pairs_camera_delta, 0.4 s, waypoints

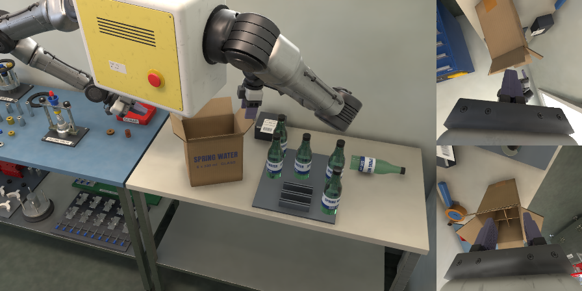R 106 -124 1450, -10 76 64, 15 65 -75, 50. L -270 -122 1477, 83 42 37, 29 -89 34, 0. Base. Camera 2039, -3 -75 -66

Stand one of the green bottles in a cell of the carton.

R: position x=+104 y=+10 z=-10 rotation rx=+0.4 ry=+3.3 rz=-4.0 | L: position x=+0 y=+0 z=+0 grip=+1 | base forward=+0 left=+0 turn_left=+0.0
